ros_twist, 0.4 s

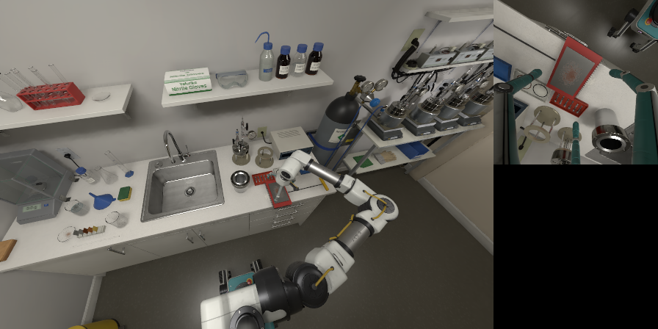R 487 -336 153, 22 -5 -97, 3 100 -4, 155, tips 0 -84 200, 72 42 200, -73 42 199. Base. Head -14 53. Camera 53 -29 1041, 59 -15 -80, -25 -97 0

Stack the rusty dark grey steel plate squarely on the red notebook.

twist: {linear: {x: -0.012, y: 0.002, z: 0.034}, angular: {x: -0.02, y: -0.10, z: 0.00}}
gripper: {position: 0.155}
thumb: {thumb_x: 0.000, thumb_y: 0.000, thumb_z: 0.000}
index: {index_x: 0.000, index_y: 0.000, index_z: 0.000}
middle: {middle_x: 0.000, middle_y: 0.000, middle_z: 0.000}
cmd_vel: {linear: {x: 0.000, y: 0.000}, angular: {z: 0.000}}
head: {pan: 0.00, tilt: 0.00}
